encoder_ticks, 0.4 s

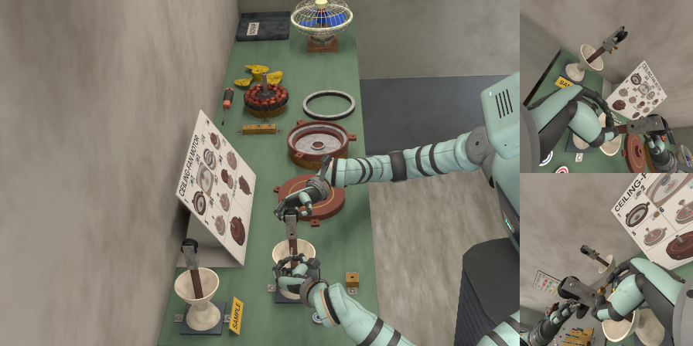R joints 51 46 -16 106 72 -40 112, 636 -106 196, 19 98 5, 95 -17 -25, 16, tips 14 20 90, 14 59 91, 5 38 52. L joints 68 34 -19 82 105 -66 98, 658 23 192, -16 -99 -1, -86 13 50, 2, tips 15 -28 90, 17 -48 93, 5 -38 53. Torso joints 134. Base. Camera 745 1084 1224, -3 -80 -60, -99 9 -8
2624,2574,1860,3256,2872,1594,3318,16,14,20,90,14,59,91,5,38,52,2827,2438,1828,2977,3245,1302,3166,2,15,-28,90,17,-48,93,5,-38,53,134,0,0,2048

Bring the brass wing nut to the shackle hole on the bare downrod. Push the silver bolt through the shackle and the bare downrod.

2625,2574,1860,3255,2873,1594,3317,1,14,28,88,15,51,89,5,38,52,2827,2437,1828,2975,3246,1301,3166,0,16,-36,86,17,-40,87,5,-38,53,134,0,0,2048
